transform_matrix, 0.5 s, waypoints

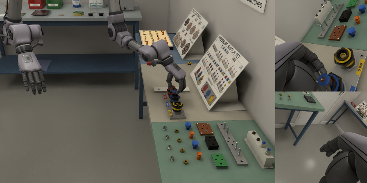R 350 -300 214, 0 0 -100, 100 0 0, 96, tips 15 -12 123, 26 105 124, 5 106 125, -16 106 122, -40 102 103. L 534 308 93, 0 0 -100, -91 -41 0, 18, tips 15 -29 124, 22 -64 125, 5 -61 125, -12 -43 55, -28 -40 51. Base. Camera 1472 -542 781, -73 48 -49, 55 84 1
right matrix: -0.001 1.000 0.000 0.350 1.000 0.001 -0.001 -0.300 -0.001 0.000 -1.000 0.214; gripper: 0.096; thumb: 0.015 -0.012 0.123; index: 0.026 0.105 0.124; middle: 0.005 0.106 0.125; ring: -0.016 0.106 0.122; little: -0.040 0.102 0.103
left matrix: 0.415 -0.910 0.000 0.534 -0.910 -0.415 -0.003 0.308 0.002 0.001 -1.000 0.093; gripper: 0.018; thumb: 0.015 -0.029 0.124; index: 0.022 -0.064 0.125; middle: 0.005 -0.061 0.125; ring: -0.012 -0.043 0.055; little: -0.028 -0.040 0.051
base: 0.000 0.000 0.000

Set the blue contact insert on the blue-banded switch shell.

right matrix: -0.004 1.000 0.000 0.350 1.000 0.004 -0.002 -0.300 -0.002 0.000 -1.000 0.213
left matrix: 0.410 -0.912 0.005 0.534 -0.912 -0.410 -0.007 0.308 0.009 -0.001 -1.000 0.087; gripper: 0.004; thumb: 0.016 -0.045 0.119; index: 0.021 -0.056 0.123; middle: 0.005 -0.052 0.122; little: -0.027 -0.040 0.051
